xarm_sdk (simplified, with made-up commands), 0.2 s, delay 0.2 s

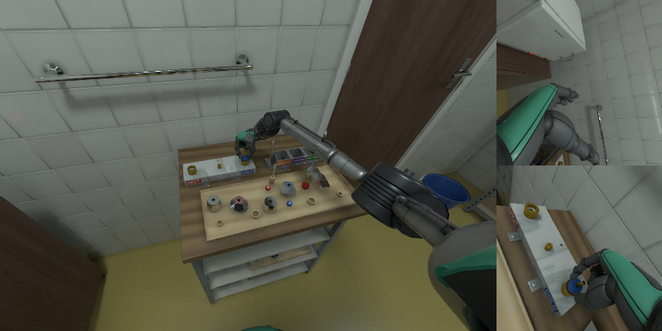R 663 -178 68, 1 0 -100, 84 55 1, 6, tips 5 32 124, 27 61 125, 7 45 70, -10 42 62, -22 41 56. L 246 471 440, 85 -50 17, -53 -75 41, 96, tips 15 12 123, 21 -106 124, 4 -106 125, -13 -107 122, -28 -104 102. Base. Head -16 38. Camera 125 -24 549, 69 -22 -69, -27 -96 3
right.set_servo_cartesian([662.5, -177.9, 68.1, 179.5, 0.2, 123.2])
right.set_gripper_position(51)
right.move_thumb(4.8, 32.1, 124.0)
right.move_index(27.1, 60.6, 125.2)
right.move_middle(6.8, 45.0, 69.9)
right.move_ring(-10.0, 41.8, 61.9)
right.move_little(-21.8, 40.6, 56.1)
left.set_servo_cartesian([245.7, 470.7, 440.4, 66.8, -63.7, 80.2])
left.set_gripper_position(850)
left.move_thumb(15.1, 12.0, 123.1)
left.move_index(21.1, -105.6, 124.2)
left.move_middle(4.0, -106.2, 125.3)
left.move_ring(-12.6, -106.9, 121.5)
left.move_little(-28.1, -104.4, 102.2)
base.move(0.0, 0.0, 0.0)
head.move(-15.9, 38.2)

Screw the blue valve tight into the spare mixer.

right.set_servo_cartesian([662.2, -177.9, 67.6, 179.6, 0.3, 123.1])
right.set_gripper_position(0)
right.move_thumb(20.2, 43.9, 119.1)
right.move_index(18.3, 49.8, 120.3)
right.move_middle(6.8, 45.0, 69.2)
right.move_ring(-10.0, 41.8, 62.0)
right.move_little(-21.5, 40.6, 56.2)
left.set_servo_cartesian([245.5, 470.6, 440.5, 66.8, -63.7, 80.2])
base.move(-0.1, -0.1, 0.0)
head.move(-15.8, 38.2)
